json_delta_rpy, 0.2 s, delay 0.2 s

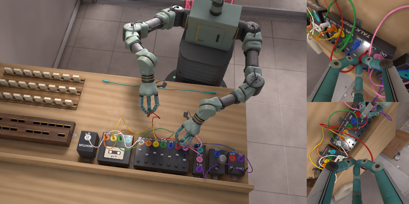R 713 -173 280, 60 24 -76, 71 26 65, 4, tips 0 -16 147, 5 -1 143, -9 1 144. L 745 -3 101, 57 -36 -74, -64 37 -68, 8, tips 0 19 146, 9 -1 143, -9 -2 143. Base. Camera 1333 17 1511, -48 -13 -87, -29 96 1

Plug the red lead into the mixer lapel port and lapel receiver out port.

{"right": {"position": {"x": -0.1, "y": 0.2, "z": 0.3}, "grip": 0.00}, "left": {"position": {"x": -1.0, "y": 0.1, "z": -6.8}, "grip": 0.00}}
